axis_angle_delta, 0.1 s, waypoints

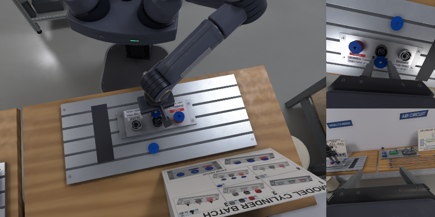R 237 -498 274, 91 30 -30, 31 -95 -2, 110. L 496 182 66, 0 0 -100, 38 -93 0, 38. Base. Camera 759 202 876, -32 1 -95, -10 99 4

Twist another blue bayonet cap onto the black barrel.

right position: 0.0 0.0 0.0; rotation: -0.34 -0.94 0.06 0.1
left position: 1.7 0.7 -0.6; rotation: -0.55 -0.19 -0.81 0.6; gripper: 0.0
base: 0.0 0.0 0.0
